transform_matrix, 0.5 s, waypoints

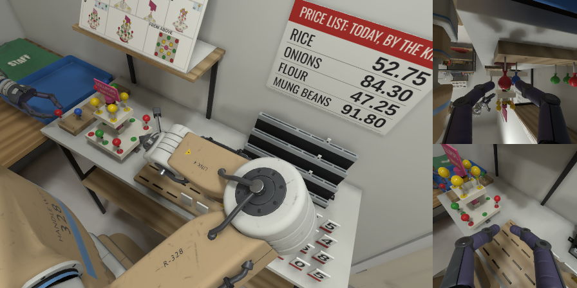R 412 4 1071, 45 62 -64, 81 -59 0, 17, tips 0 -17 146, 0 17 146. L 299 463 932, 38 -85 -36, 90 42 -5, 36, tips 0 27 146, 0 -26 147. Base. Camera 118 -365 1617, 55 32 -77, 62 -78 12
right matrix: 0.380 0.807 0.452 0.412 0.516 -0.591 0.620 0.004 0.767 -0.002 -0.641 1.071; gripper: 0.017; thumb: 0.000 -0.017 0.146; index: 0.000 0.017 0.146
left matrix: -0.197 0.905 0.378 0.299 0.303 0.423 -0.854 0.463 -0.932 -0.054 -0.357 0.932; gripper: 0.036; thumb: 0.000 0.027 0.146; index: 0.000 -0.026 0.147
base: 0.000 0.000 0.000

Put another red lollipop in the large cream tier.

right thumb: 0.000 -0.017 0.145; index: 0.000 0.016 0.146
left matrix: -0.198 0.906 0.375 0.303 0.307 0.420 -0.854 0.454 -0.931 -0.055 -0.361 0.929; gripper: 0.024; thumb: 0.000 0.021 0.146; index: 0.000 -0.020 0.147
base: 0.000 0.000 -0.001
